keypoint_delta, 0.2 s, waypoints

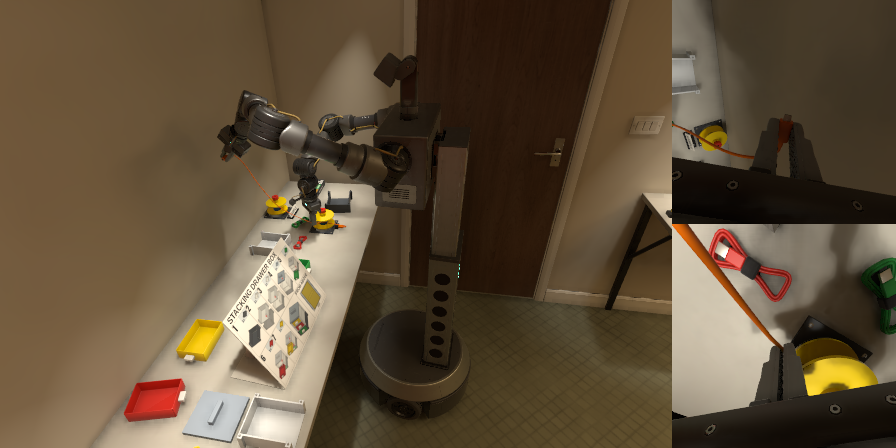R -187 991 1554, 1 100 0, -49 0 87, 2. L -464 556 1375, -59 73 35, -68 -68 26, 13. Base. Camera 1068, -4 54 84, 100 8 0

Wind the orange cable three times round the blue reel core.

R499500502514500475486500525 L500499500509508496491491503 B500500500
